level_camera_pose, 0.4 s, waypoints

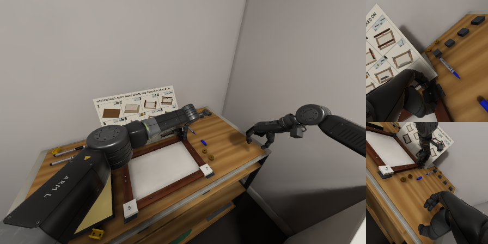R 339 412 398, 0 100 0, -72 0 69, 42, tips 15 19 124, 24 76 125, 7 75 125, -10 40 66, -22 39 59. L -7 473 532, 0 100 -2, 46 -2 -89, 43, tips 15 -17 125, 24 -75 126, 6 -75 126, -10 -41 62, -21 -40 56. Base. Head 0 30. Camera 533, 0 59 81, 100 0 0
R585603350500600500428500569042t500500500i500500500m500500500r500500500l500500500 L498618383500600498546498411043t500500500i500500500m500500500r500500500l500500500 B500500500 E500500

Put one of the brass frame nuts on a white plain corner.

R549610356500600500408500539040t500501500i500499500l501500500 L476610367500600498519499402051t500504500i500497500m500497500r500500504l500500503 E499500
